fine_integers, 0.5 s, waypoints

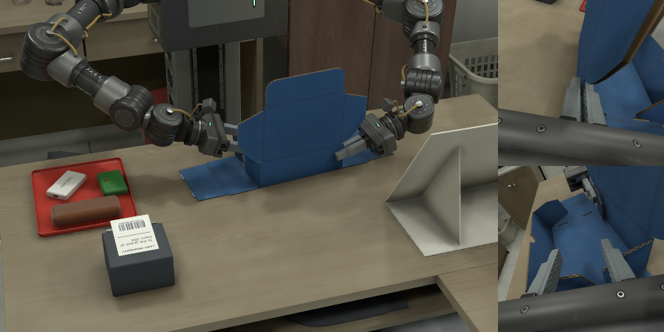R 572 -95 75, 11 93 -34, 99 -14 -7, 54. L 648 96 45, 0 -95 -31, -100 0 0, 4. Base. Camera 2052 -632 1045, -79 28 -55, 34 94 0
57234,-9536,7476,-15977,-13229,-10476,5356,64780,9632,4495,14339,-14374,10436,444,0,0,0

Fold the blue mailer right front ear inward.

57436,-9259,6707,-15971,-13201,-10464,4242,64817,9649,4474,14321,-14415,10467,107,4,0,-2
